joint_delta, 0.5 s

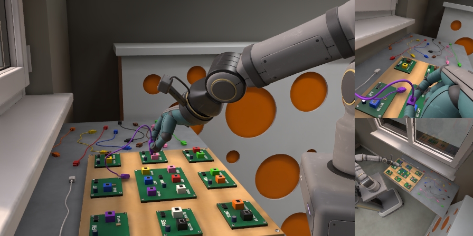R joints -106 58 -87 132 36 20 86, 464 88 915, 54 17 -82, 34 -94 2, 4, tips 14 28 90, 16 49 91, 5 38 53. Torso joints 509. Base. Camera 261 772 1133, 21 -95 -22, -98 -21 -1

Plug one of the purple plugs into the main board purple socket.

R573516635507557402526496t500505498i500495498m500499499
